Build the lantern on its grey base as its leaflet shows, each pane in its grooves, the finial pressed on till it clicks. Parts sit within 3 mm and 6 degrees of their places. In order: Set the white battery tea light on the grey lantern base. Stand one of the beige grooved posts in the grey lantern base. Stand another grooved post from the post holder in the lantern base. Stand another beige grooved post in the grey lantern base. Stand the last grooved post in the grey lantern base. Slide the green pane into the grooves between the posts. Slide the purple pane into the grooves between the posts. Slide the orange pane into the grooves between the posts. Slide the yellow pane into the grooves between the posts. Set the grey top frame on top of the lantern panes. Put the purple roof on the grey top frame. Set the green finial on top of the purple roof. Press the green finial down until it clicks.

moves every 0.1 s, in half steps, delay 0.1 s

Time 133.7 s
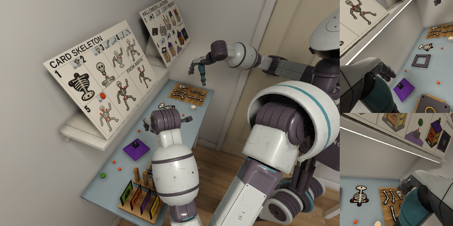C543 R550659506500600500451500587119t521486652i530630654m506630655e669639512 L492665385501600500549499413119t521513652i530370654m506370654e533674274

hold
B496498503
B485494509
B471489518
B458484526
B449480531
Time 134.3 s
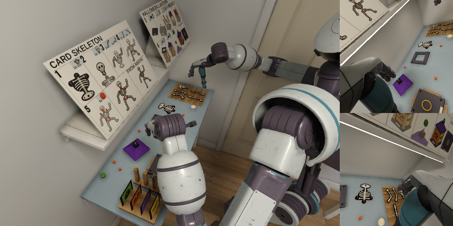C543 R551660495500600500447500585119t521486652i530630654m506630655e671639506 L499665372502600499553499415119t521513652i530370654m506370654e546674262

B446478533
B447478533
B453481530
B463485523
B477490515
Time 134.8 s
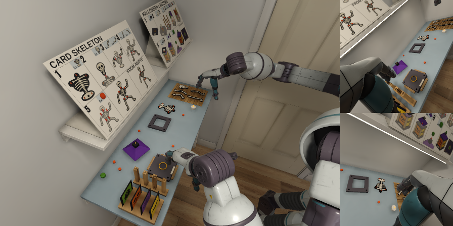C543 R562659466499600501438499578119t521486652i530630654m506630655e678639492 L524664337501600501563500422119t521514652i530370654m506370654e582674235

B491496506
hold
hold
hold
hold
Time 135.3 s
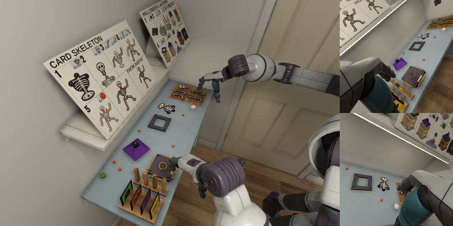C543 R561660465500600500437500578119t521486652i530630654m506630655e679639491 L525665336501600500563499423119t521514652i530370654m506370654e584674233

hold
hold
hold
hold
hold
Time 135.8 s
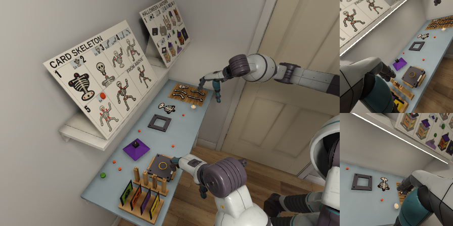C543 R562659464500600500437500578119t521486652i530630654m506630655e679639491 L526665335501600500563499423119t521514652i530370654m506370654e585674233

E498498
E482481
E456453
E429425
E417412
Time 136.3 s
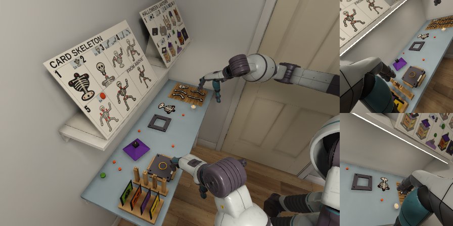C543 R562659464500600500437500578119t521486652i530630654m506630655e679639491 L526665335501600500563499423119t521514652i530370654m506370654e585674233

E426421
E452449
hold
hold
hold
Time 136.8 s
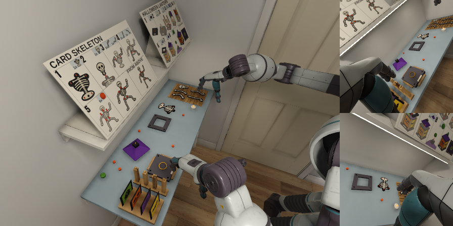C543 R562659464500600500437500578119t521486652i530630654m506630655e679639491 L526665335501600500563499423119t521514652i530370654m506370654e585674233

hold
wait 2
R497514511500494500500t500502501i500498501m500498500
R495532526500486500500t500505501i500495501m500494500
R494550544500478500500t500508501i500492501m500491500
R494562555498470501500t500510501i500491500m500490500
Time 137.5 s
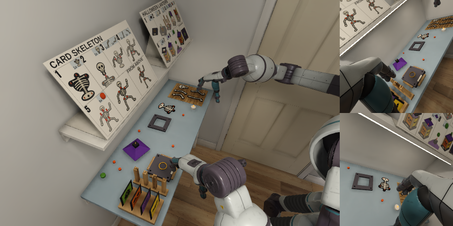C543 R561665469500600500430500571112t522492653i530624655m506624654e683641491 L526665335501600500563500423119t521514652i530370654m506370654e585674233

R493572565498466501500t500510500i500490500m500490500
R492578571499462503500t500510500i500490500m500490500e555512506
R491580573499462503500t500510500i500490500m500489500e550508505
R491580573499462503500t500511500i500490500m500489500
R491580573499462503500t500511500i500490500m500489500
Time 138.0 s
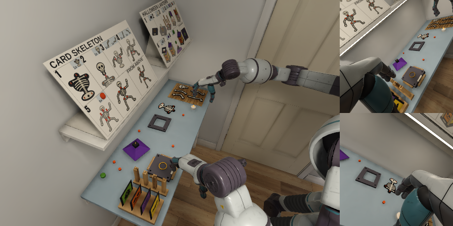C543 R559683486501600500412501547082t522506653i530609655m506609654e695644492 L526665335501600500563500423119t521514652i530370654m506370654e585674233

R492580575499462503500t500510500i500489500m500489500
R491580573499462503500t500510500i500489500m500489500
R491580573499462503500t500508500i500495500m500495500
R491578573499462503500t500502500i500497500m500497500
R490574572499462503500t500502500
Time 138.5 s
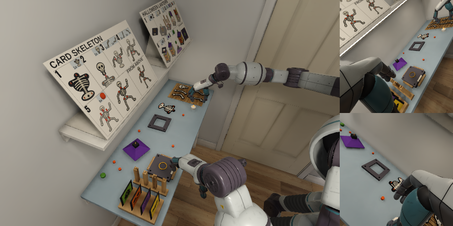C543 R557705505501600500401501513053t522521653i530595655m506595654e694647491 L526665335501600500563500423119t521514652i530370654m506370654e585674233

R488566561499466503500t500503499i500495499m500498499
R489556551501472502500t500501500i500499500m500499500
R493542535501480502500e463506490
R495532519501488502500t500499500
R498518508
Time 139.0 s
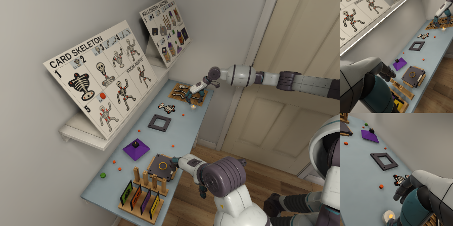C543 R555720519500600499401500487050t522522653i530593655m506593654e684650487 L526665335501600500563499423119t521514652i530370654m506370654e585674233

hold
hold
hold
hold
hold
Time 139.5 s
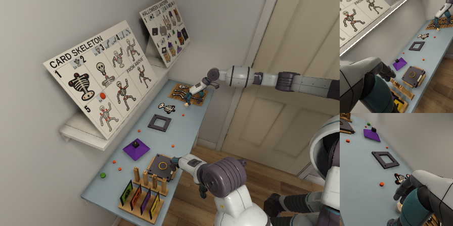C543 R554722519499600500401499486050t522522653i530593655m506593654e684651487 L526665335501600500563499423119t521514652i530370654m506370654e585674233

R485498509
R465496519
R448494527
R442496531
R454504524
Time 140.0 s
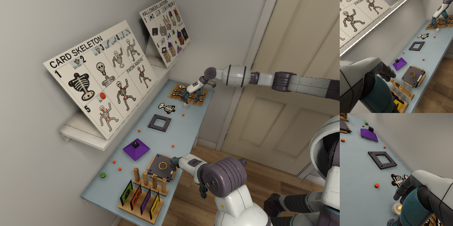C543 R547721524499600499401499486050t522522653i530593655m506593654e670649484 L526665335501600500563499423119t521514652i530370654m506370654e585674233

R472510515
R491508508
hold
hold
hold
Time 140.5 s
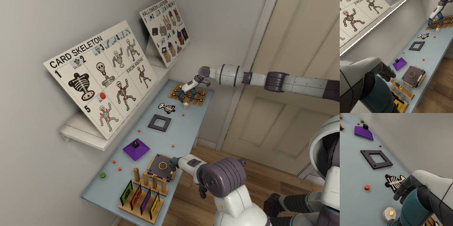C543 R541722527500600500401500486050t522522653i530593655m506593654e664648481 L526665335501600500563499423119t521514652i530370654m506370654e585674233

hold
R500504500
R503508501
R504510500
R504510500
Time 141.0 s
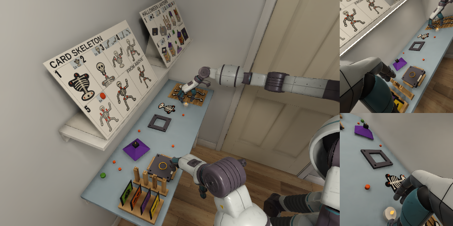C543 R542723527500600500401500486050t522522653i530593655m506593654e664649481 L526665335501600500563499423119t521514652i530370654m506370654e585674233

R503510501
R502510499
R500510500
R500510500
R500510500
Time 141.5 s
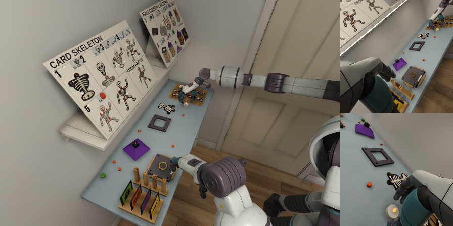C543 R542726527500600500401500486050t522522653i530593655m506593654e664650480 L526665335501600500563499423119t521514652i530370654m506370654e585674233

R500510500
R500510500
R500512500
R499512498
R499512498
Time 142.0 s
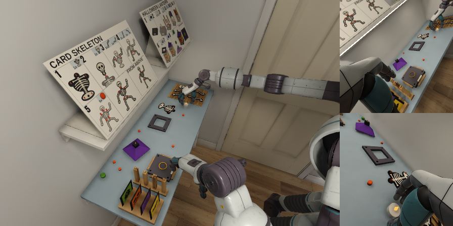C543 R542729527500600500401500486050t522522653i530593655m506593654e663651479 L526665335501600500563499423119t521514652i530370654m506370654e585674233

R500510500
R501510502
R501510502
R500512500
R500512500
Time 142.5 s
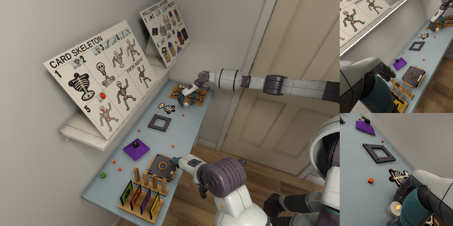C543 R542732527500600500401500486050t522522653i530593655m506593654e661652478 L526665335501600500563499423119t521514652i530370654m506370654e585674233

R500510500
R500500500
hold
hold
hold
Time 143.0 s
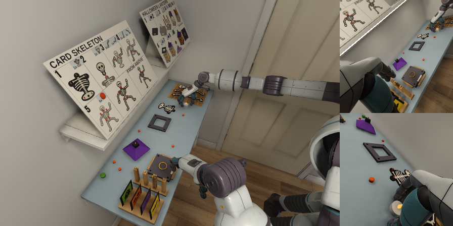C543 R542733526500600500401500486050t522522653i530593655m506593654e661653478 L526665335501600500563499423119t521514652i530370654m506370654e585674233

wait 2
R500496500i500499499m500499500
R500492500t500504500i500495500m500496500
Rt500505500m500495500
Ri500496500m500495500
Rt500504500i500495500m500495500
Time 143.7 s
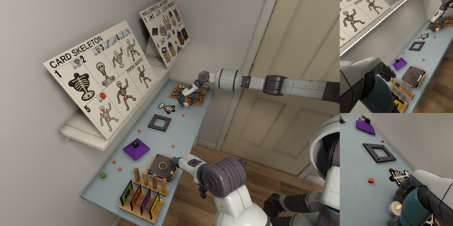C543 R542732527500600500401500486042t522526653i530588655m506589654e662652478 L526665335501600500563500423119t521514652i530370654m506370654e585674233

Ri500495500m500495500
Rt499503500i500495500m500495500
Rt499504500i500495500m500495500
Ri500495500m500495500
Rt500499500i500495500m500499500
